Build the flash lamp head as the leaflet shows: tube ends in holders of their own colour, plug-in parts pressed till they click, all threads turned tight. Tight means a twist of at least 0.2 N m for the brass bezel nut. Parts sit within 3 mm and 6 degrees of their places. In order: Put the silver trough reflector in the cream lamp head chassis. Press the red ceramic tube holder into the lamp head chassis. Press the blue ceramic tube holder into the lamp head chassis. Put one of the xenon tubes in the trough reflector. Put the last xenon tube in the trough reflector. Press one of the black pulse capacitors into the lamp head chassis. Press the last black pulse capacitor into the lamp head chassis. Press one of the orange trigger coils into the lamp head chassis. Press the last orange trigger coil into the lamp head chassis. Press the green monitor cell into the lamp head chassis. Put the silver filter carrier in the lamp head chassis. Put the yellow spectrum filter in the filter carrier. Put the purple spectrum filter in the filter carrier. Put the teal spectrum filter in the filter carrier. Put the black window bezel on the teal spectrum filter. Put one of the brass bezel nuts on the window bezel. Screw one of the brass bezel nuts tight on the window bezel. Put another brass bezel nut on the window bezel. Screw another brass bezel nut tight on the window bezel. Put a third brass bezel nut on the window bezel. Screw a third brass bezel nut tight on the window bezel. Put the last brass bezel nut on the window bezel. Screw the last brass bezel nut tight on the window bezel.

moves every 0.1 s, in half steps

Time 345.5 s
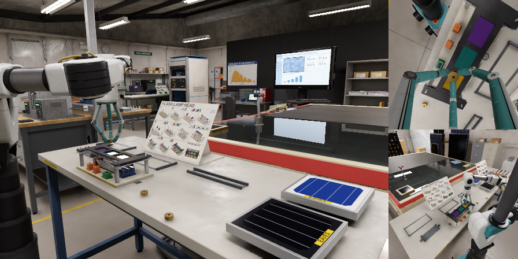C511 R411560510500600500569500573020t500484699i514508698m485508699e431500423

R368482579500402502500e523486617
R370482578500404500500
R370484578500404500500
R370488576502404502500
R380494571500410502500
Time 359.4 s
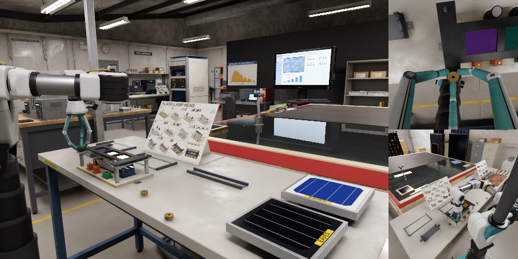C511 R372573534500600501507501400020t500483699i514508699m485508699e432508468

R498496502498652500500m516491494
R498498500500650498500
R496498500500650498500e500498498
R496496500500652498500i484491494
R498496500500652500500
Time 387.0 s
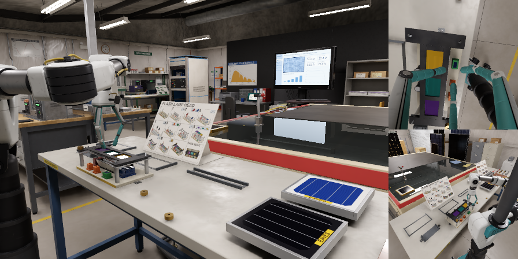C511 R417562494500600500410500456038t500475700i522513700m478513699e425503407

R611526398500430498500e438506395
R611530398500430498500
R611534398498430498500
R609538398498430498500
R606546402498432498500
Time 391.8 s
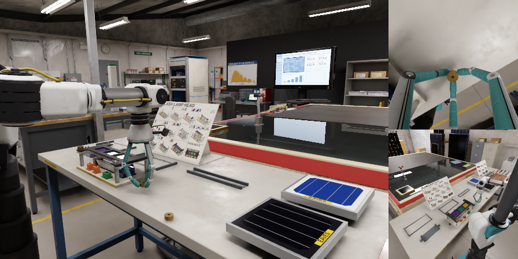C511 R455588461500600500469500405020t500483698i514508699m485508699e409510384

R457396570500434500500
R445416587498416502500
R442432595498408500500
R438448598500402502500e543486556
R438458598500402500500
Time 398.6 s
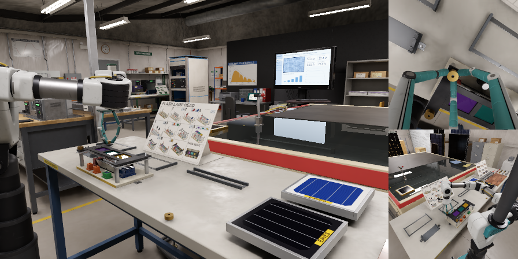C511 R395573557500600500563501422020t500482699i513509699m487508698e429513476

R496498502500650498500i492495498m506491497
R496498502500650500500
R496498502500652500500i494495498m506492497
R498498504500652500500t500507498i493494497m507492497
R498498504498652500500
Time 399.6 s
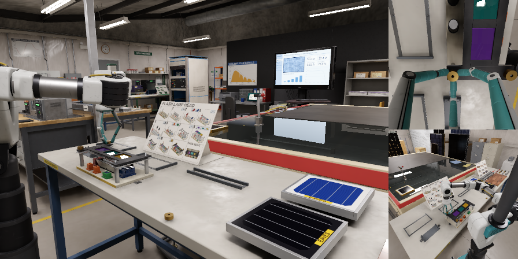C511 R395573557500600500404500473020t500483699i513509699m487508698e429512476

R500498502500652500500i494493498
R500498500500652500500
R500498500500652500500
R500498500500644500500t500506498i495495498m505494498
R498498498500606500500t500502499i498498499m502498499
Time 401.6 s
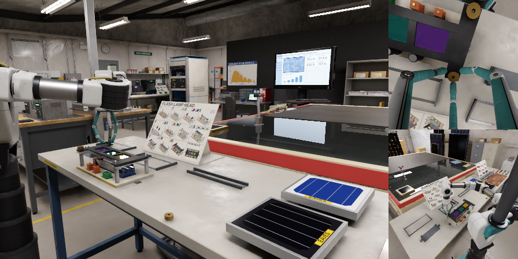C511 R395573557500600500444500583033t500477700i520512700m480511700e429514476

R498498502500370500500
R496498502500356500500
R498498502500352498500
R498498500500350498500
R498498500500350498500
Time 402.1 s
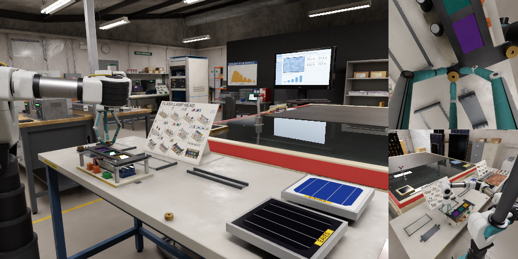C511 R395573557500600500400500503033t500477700i520512700m480511700e430511476

R496498500500350500500
R496498502498350500500
R496498502498348500500
R498498502500348500500
R498498502500348500500
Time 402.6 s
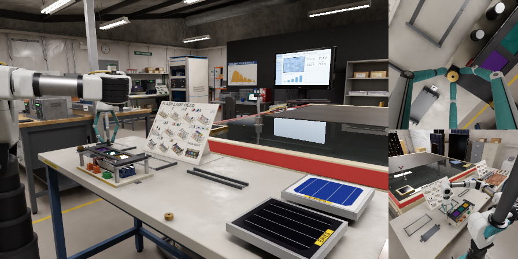C511 R395573557500600500447500416033t500477700i520512700m480511700e430509476

R498498500500350500500
R498498502500350500500
R498498502500350500500
R498498502500348500500
R498498500500348500500
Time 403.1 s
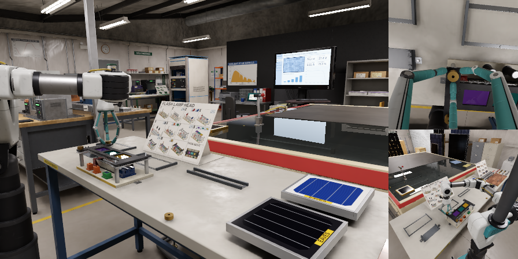C511 R395573557500600500536500407033t500477700i520512700m480511700e430507476

R496498500500348500500
R496500502500350500500
R498500502500350500500
R498500502500350500500
R498498502500348500500
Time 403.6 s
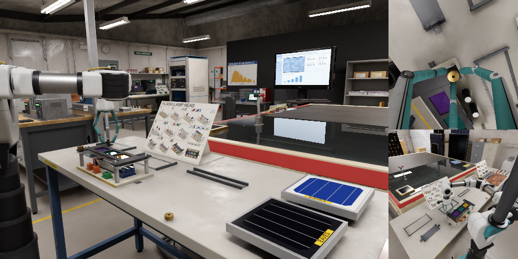C511 R395573557500600500600500494033t500477700i520512700m480511700e430506476

R498498502500348500500
R498498502498348500500
R498498502498350500500
R496498502498350500500
R496498500500350500500
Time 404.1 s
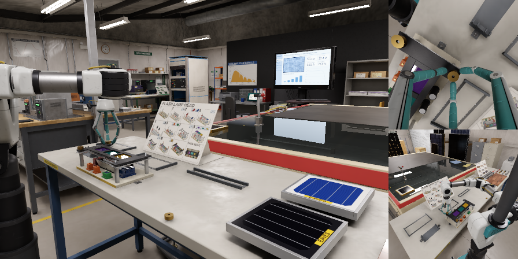C511 R395573557500600500556500583033t500477700i520512700m480511700e430505476

R498498500500356500500
R498498500500394500500
hold
hold
Rt500503500i497498500m503498500
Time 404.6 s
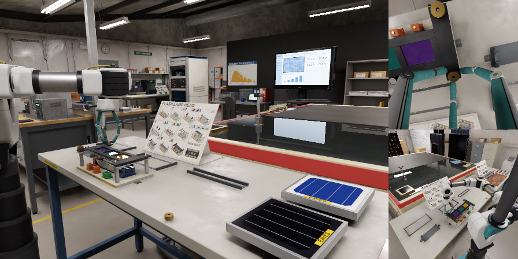C511 R395573557500600500493500600033t500477700i520512700m480511700e430504476

Rt500506500i496497500m505497500
Ri496497500
Rt500504499i495497499m505497499
Rt500509497i488493496m512493496
Rm513493495
Rm511494496
Rt500507498i491495497m510494496
Rm509495497
Rt500506498i491496497
hold
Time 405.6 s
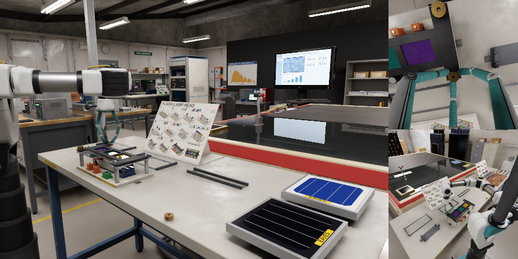C511 R395573557500600500492500600020t500484699i515508699m486508700e430504476

R498498502500524500500i492496497m508495497
R498498502500568500500m509495497
R498498502500610500500i491496497m509494497
R498498502500636500500t500507498i489496496
R498498502500646500500m510493496
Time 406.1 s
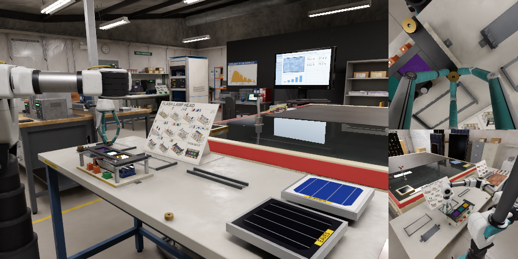C511 R395573557500600500547500588020t500484699i515508699m486508700e430505476

R498498502500650500500
R498498502500652500500
R498498502500652500500
R498498500500652498500t500508498i488496497m510493496
R498498500500650498500
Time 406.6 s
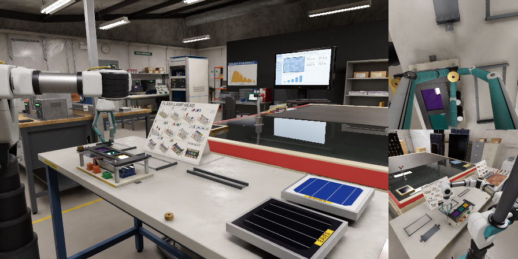C511 R395573557500600500600500504020t500484699i515508699m486508699e430505476

R498498500500650500500
R498498500500652500500i488497497
R498498500500652500500t500507498i490498497m509494497
R498498500500652500500t500506498m508494497
R498498502500650500500i491499497m507495497
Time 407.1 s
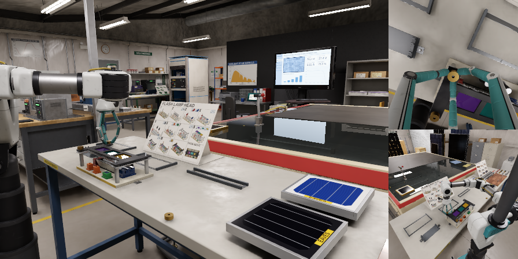C511 R395573557500600500554500416020t500483699i515508699m486508699e430506476

R498498500500650500500t500505499i492499498m507495498
R496498500500652500500
R496498500498652500500t500507498i491497497m509494497
R496498500498652500500i492497497m509495497
R496498502498650500500t500506498i493498497m507496497e498514504
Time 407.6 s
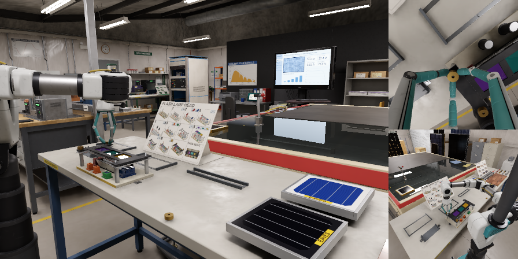C511 R395573557500600500455500411020t500483699i514508699m485507700e430508476

R496498502500650498500t500505499i494499499
R496498502500652498500
R496498500500652498500t500507498i491498498m509495497
R498498500500652500500i491497497
R498498500500650500500t500505498i492498497m507495497
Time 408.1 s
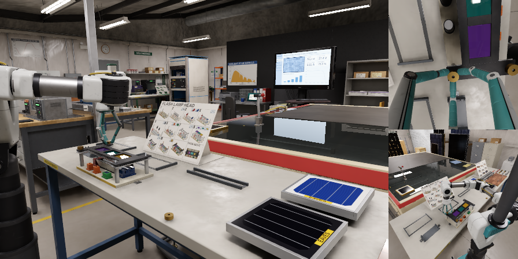C511 R395573557500600500401500484020t500484699i515508700m485508699e430510476

R498498502500650500500t500504499i494499498m506496498
R496496502500652500500
R496496502500652500500t500506499i492497498m510494497
R498498502500628500500t500503499i496498499m505497499
R498498502500582500500t500500499i499500500m499500500
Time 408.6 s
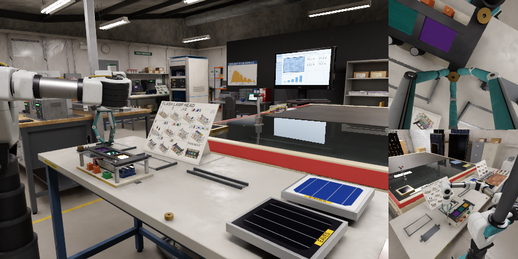C511 R395573557500600500439500580021t500484699i515508700m485509700e429512476

Rt500499500i501501500m499500500
Rt500498500m498501500
Rt500498500i501502500m498501500
Rt500497500i502502500m497501500
Rt500497500i503502500m497502500
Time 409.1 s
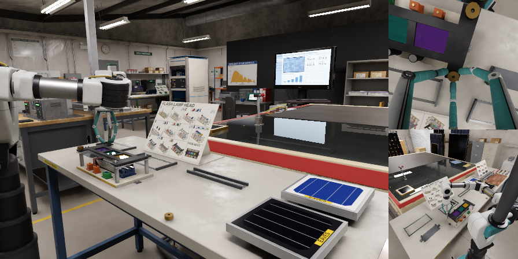C511 R395573557500600500448500585028t500480699i517510700m481510700e429513476

Rt500497500
hold
hold
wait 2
R498498500500454500500
R498498502500408500500
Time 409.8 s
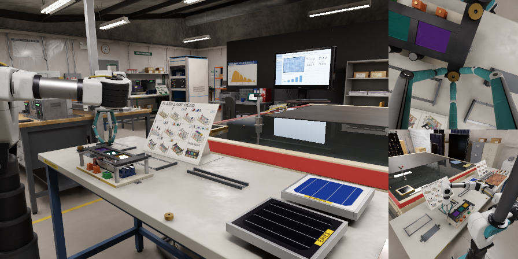C511 R395573557500600500439500579032t500478699i519511700m480511700e429513476

R498498502500370500500
R498498502500356500500
R496500502500352500500
R496500500500350500500
R496498500500350500500
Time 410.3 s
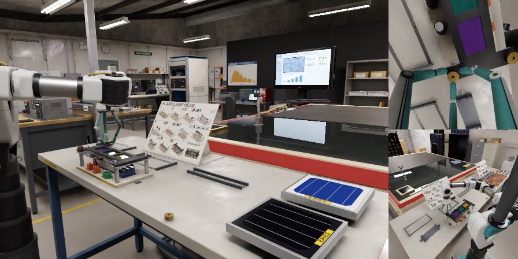C511 R395573557500600500400500493032t500478699i519511700m480511700e430510476

R498498500500348500500
R498498502500348500500
R498498502500348500500
R498498502500350500500
R496498502500350500500
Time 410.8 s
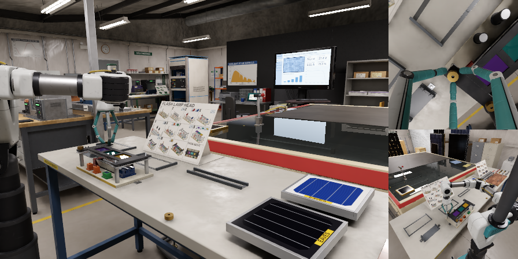C511 R395573557500600500455500411032t500478699i519511700m480511700e430508476

R496498502500350500500
R496498502500348500500
R498498502500348500500
R498498500500348500500
R498498500500350500500
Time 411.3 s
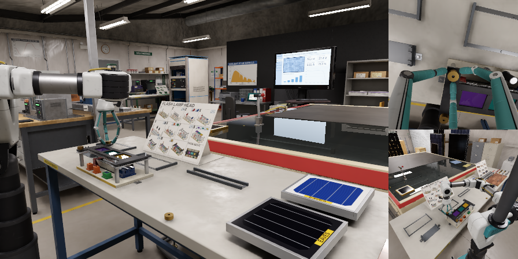C511 R395573557500600500555500416032t500478699i519511700m480511700e430506476

R498498500500350500500
R498498502500348500500
R498500502500348500500
R498500502500348500500
R498498502500350500500
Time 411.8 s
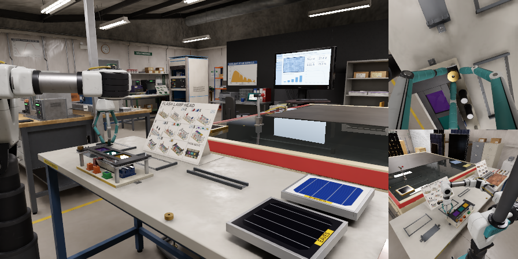C511 R395573557500600500600500505032t500478699i519511700m480511700e430505476

R498498502500350500500
R496498502500350500500
R496498500498348500500
R498498500498348500500
R498498502498348500500
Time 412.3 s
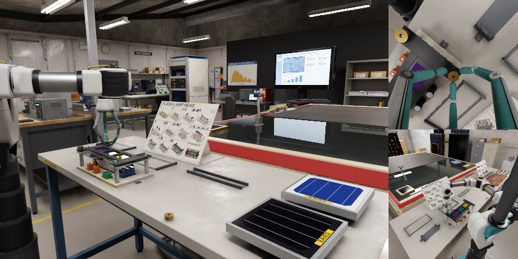C511 R395573557500600500555500583032t500478699i519511700m480511700e430504476

R498498502500356500500
R496498502500396500500
R496498502500440500500
hold
Rt500502501i497498500m504498500
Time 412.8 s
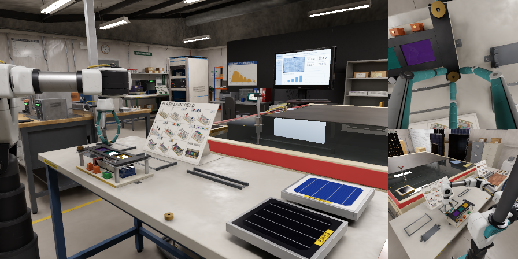C511 R395573557500600500492500600032t500478699i519511700m480511700e430504476

Rt500504501i495497500m505497500
Rt500505500m505497499
Rt500504498i495497498m505497498
Rt500509497i489494496m512493496
Rt500507498i491495497m509495497
R498498500t500510498i488493496m513493496
Rt500510497i486492495m514492495
Ri487492495
Rt500508498i489493496m512493496
Rt500507498i490494496m511494496
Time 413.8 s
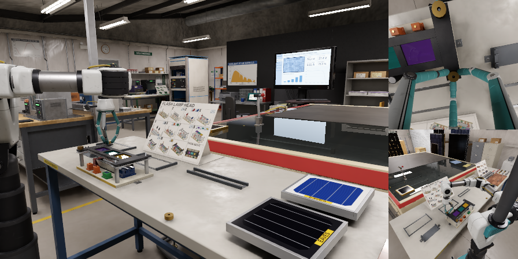C511 R395573557500600500491500600020t500484699i514508699m486508699e430504476

R498498502500524500500t500506498m510494496
R498498502500568500500i490495497m509495497
R498498502500612500500t500506498
R498498502500638500500m509494497
R498498502500648500500
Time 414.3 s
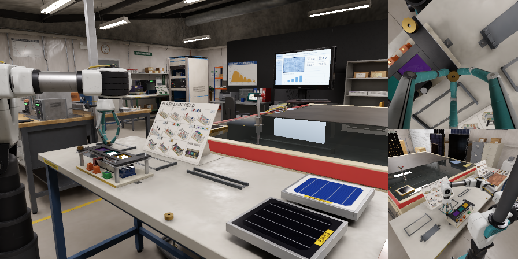C511 R395573557500600500547500588020t500483699i515508699m486509699e430504476

R498498502500650500500
R498498502500650500500t500508498i488496496m510492496
R498498502500650500500t500509497i486495495m511491495
R498498500500652500500t500508498i488496496m510492496
R498498500500652500500t500507498m509494497
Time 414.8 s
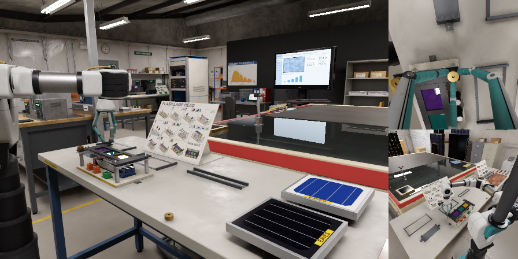C511 R395573557499600500599500515020t500483699i514508699m486508699e430505476

R498498500500652498500t500508498i488495496m511493496
R498498500500652498500t500510497i486495495m512492495
R496498502500652500500t500511497i485494495m514492495
R498498502500650500500i484494495m514491495
R498498500500650500500
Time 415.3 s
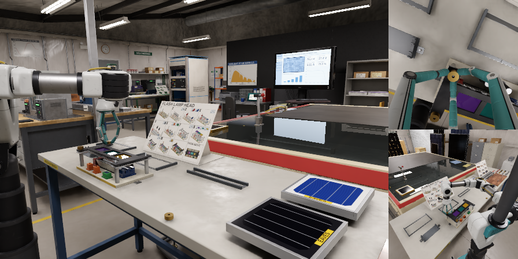C511 R395573557500600500554500416020t500483699i514508699m486508699e430506476

R498498500500650500500i485494495e498514504
R496498500500652500500t500509498i488495496m512493496
R496498500500652500500t500509497i487495495m513493495
R496498500498652500500i488495496m512493496
R496498502498652500500t500508497i489496496m511493496
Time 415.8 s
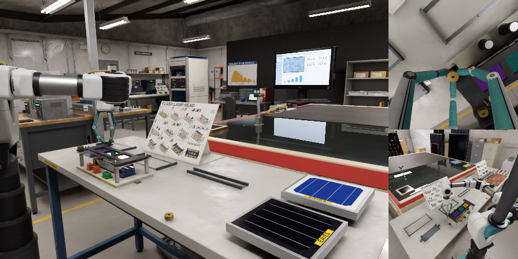C511 R395573557500600500455500411020t500483699i514508699m486508699e430508476

R498498502500652500500
R498498502500652500500t500510497i487495495m513493495
R498496500500650498500t500511497i485494495m515492495
R496496500500650500500t500512497i484493494m516490494
R496496500500650500500
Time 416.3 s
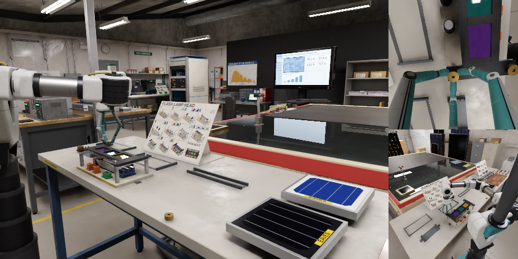C511 R395573557500600500400500494020t500483699i514508699m486508699e430510476

R496498500500652500500t500511497m515490494
R496498502500652500500t500508497i487495495m513492495
R496498502498652500500i487495496
R498498502500626500500t500504499i493497498m506496498
R498498502500582500500t500501500i499500500m500500501
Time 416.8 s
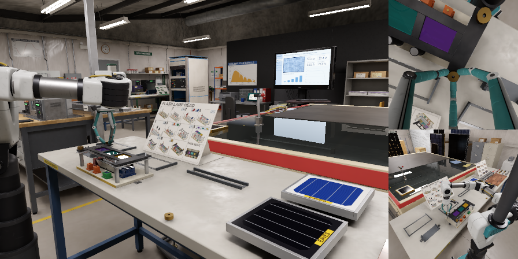C511 R395573557500600500434500575020t500483699i514508699m486508699e429512476

R498498502500540500500t500499500i501501500m499501500
Rt500499500i501501500m498501500
Rt500498500i501501500
Rt500498500i502502500m498501500
Rt500497500i503502500m497502500
hold
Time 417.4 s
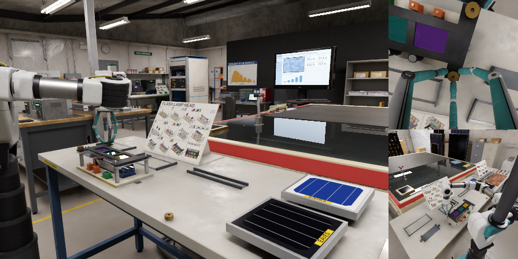C511 R395573557500600500448500586028t500480699i517510700m482510700e429513476

Rt500498500i502501500
Rm499500500
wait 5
R498500500t500499500
hold
hold
R498498502500454500500
R498498502500408500500
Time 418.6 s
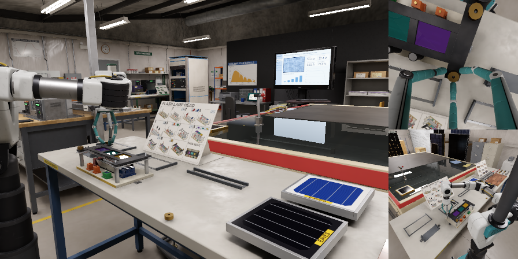C511 R395573557499600500440500580033t500477699i519511700m480511700e429513476

R498498502500370500500
R496498502500356500500
R496498502500352500500
R496498502500350500500
R498498502500348500500
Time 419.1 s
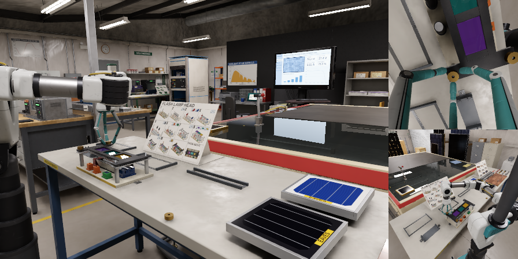C511 R395573557500600500400499494033t500477699i519511700m480511700e430510476

R498498500500348500500
R498498500500348500500
R498498500500350500500
R496498502500350500500
R496498502500350500500
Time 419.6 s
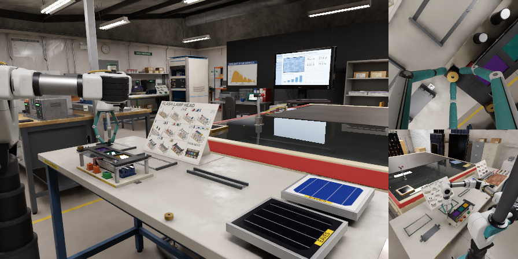C511 R395573557500600500455500411033t500477699i519511700m480511700e430508476

R496498502500348500500
R498498502500348500500
R498500502500348500500
R498500500500348500500
R498498500500348500500
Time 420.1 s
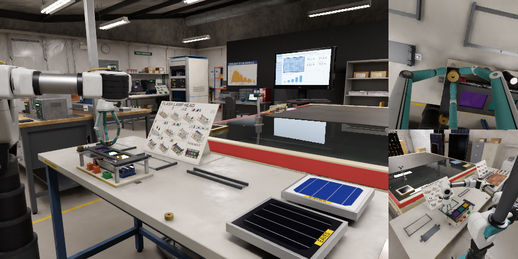C511 R395573557500600500555500416033t500477699i519511700m480511700e430507476

R498498500500350500500
R498498502500350500500
R498498502500350500500
R498498502500348502500
R498498502500348502500
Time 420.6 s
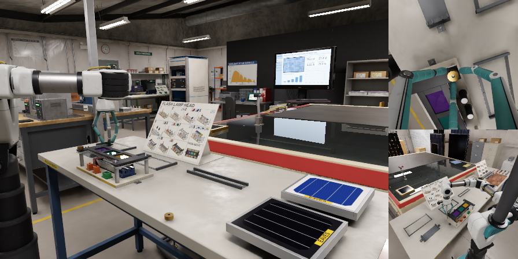C511 R395573557500600500600500505033t500477699i519511700m480511700e430505476

R498498502500348500500
R498498502500350500500
R496498502500350500500
R496500500500350500500
R496500502500348500500
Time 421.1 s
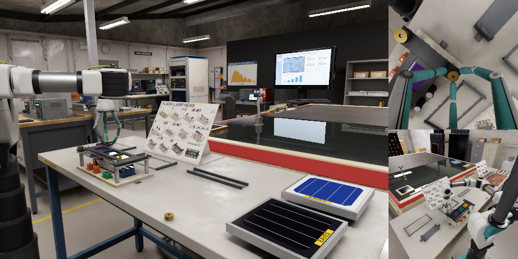C511 R395573557500600500547500588033t500477699i519511700m480511700e430505475

R498498502500356500500
R498498502500394500500
hold
hold
Rt500502500i497499500m503498500
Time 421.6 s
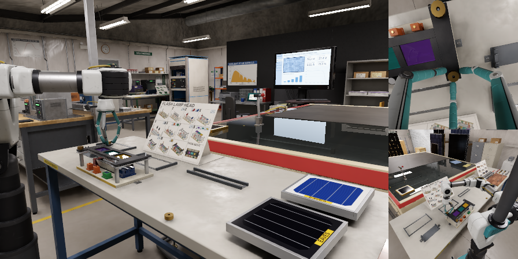C511 R395573557499600500492500600032t500477699i519511700m480511700e430504475

Rt500504500i495497500m505497500
hold
Rt500504500
Rt500501500i497498499m504498499
Rt500507497i488493495m513493495
Rt500512495i482489492m519489492
Ri482490493
Rt500514495i477487490m523488490
Rt500517494i473485488m527487488
Rt500518494i473484487m528486487
hold
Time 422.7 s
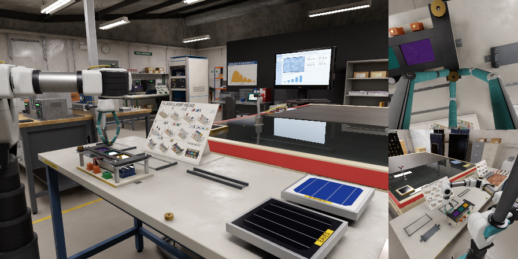C511 R395573557499600500492500600019t500485697i514508699m486507699e430504475

Rt500517494
Rm528487488
hold
R496494500
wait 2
R496496500500542498500t500516495m528488488
R496496500500588498500
R496496502500624500500
R496496502500638500500i473485488
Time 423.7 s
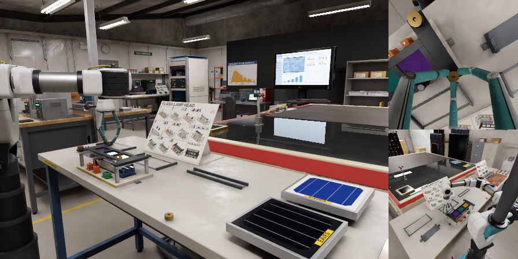C511 R395573557500600500536500593019t500485698i515507699m487508699e430504475

R496496502500642500500m526487489
R496496502500644500500t500516495i473487489m525487489
R496496502500644500500
R496496502500644500500
R496496502500644500500t500514495i474488489m524488490
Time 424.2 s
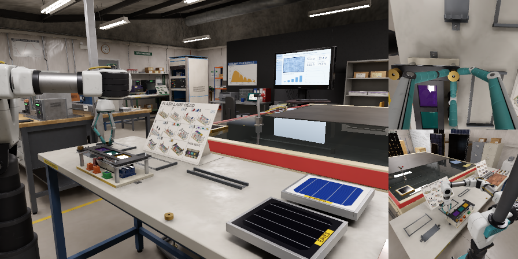C511 R395573557500600500598500521019t500484698i515507699m487508699e430505475

R496496502500646500500i475488489m523489490
R498496502500646500500i475489490
R498496502500640500500t500517494i470486487m527486488
R498496502500618500500t500524490i462481480m535481482
R500496500500594498500t500525490i461481480
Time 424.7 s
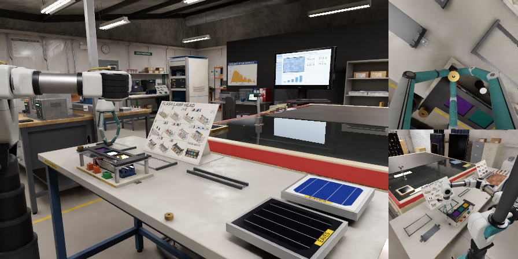C511 R395574557500600500575501434018t500485697i515507699m487507699e430506476

R500494500500574498500m536481482
R500494498500566498500m536481481
R500494498500562500500m536482481
R500494498500562500500
R500494496500560500500i461481480m536483482
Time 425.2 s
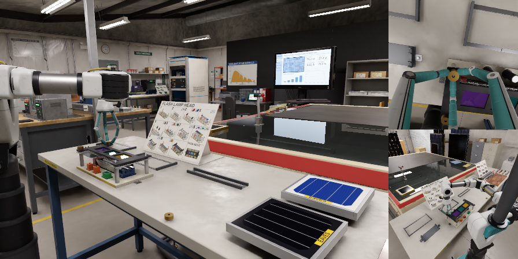C511 R395573557500600500539500408018t500485697i514507699m487507699e430507475

R500494496500560500500
R499494494500560500500
R499494494498560500500
R499494492498560500500
R499494492498560500500
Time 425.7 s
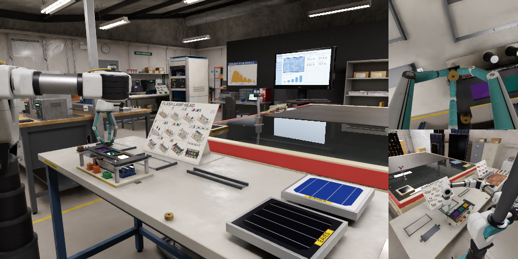C511 R395573557500600500498500400018t500484698i515507699m488506699e430507475

R497494492500560500500
R497494492500560500500
R497494494500560500500
R497494494498560500500i459484479
R497494494498560500500
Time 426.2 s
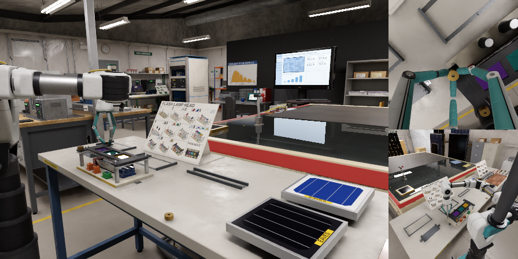C511 R395573557500600501462501408018t500484698i515506699m488507698e430508475

R495494493498562500500
R495494493498562500500
R495494493498560500500
R495494493500560500500t501526490i458485479m533482482
R493494493500560500500
